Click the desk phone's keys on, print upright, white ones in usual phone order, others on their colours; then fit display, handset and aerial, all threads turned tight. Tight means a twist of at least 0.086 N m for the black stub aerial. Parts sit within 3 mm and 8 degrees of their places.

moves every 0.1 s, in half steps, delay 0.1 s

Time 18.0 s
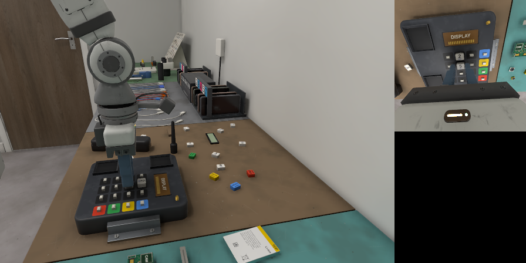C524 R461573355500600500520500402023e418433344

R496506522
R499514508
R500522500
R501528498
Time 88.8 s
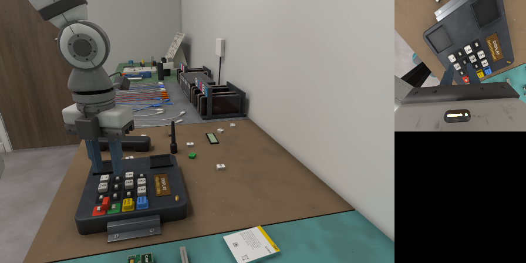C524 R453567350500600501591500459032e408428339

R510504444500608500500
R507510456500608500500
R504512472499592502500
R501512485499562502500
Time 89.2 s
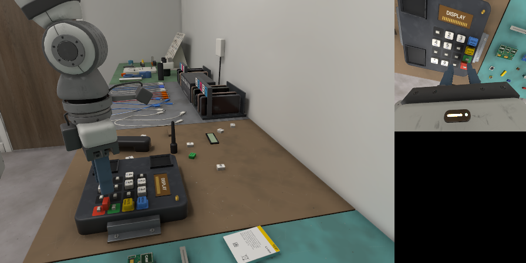C524 R455568340500600501543500410032e410428335

R502510494500534500500
R501504498
hold
hold
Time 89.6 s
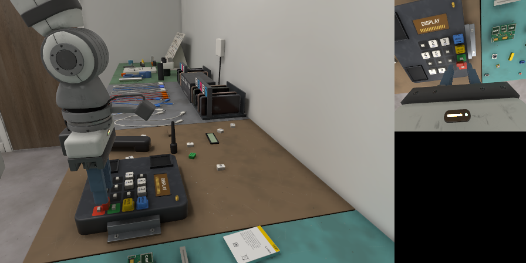C524 R455570338500600501513501401032e412429334

R500500500496500516500
R500500500495500532500
R500504500494500545500
R498504499494500551500
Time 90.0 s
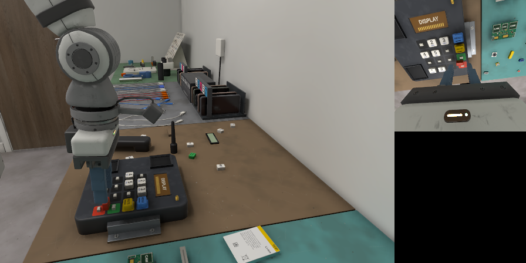C524 R455570338485599498513500401032e419433335

R498504499493500555500
R498504499493500555500
R496504499493500555500
R494504498494500551500
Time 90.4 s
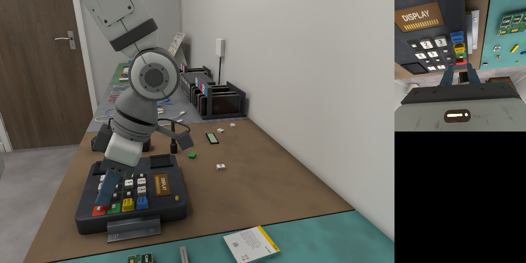C524 R455571338451587494513500401032e433441337

R496506499495500543500
R496504499496502535500
R496502499497500520500
hold
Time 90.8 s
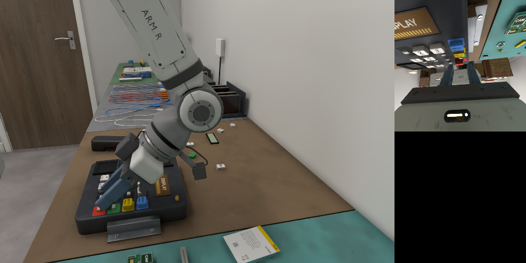C524 R454572338424565491512500401032e448456338

R498498499500500500500
hold
R500502500
R500508500
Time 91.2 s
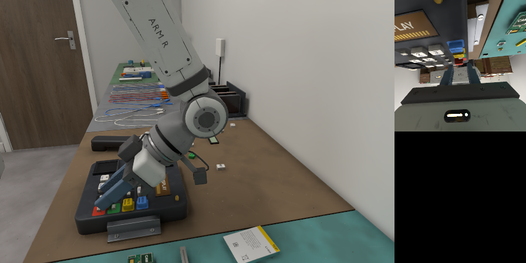C524 R454571338424564491512500401032e448456338

R500512500
R500512500
R500510500
hold
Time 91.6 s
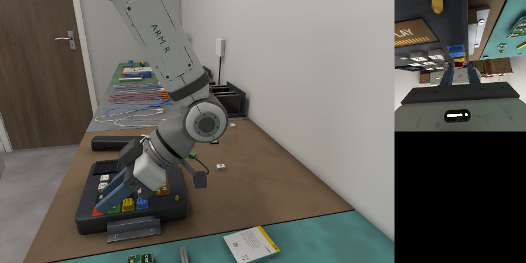C524 R454574338424564491512500401032e450458338

hold
R500500500500500500484
hold
hold
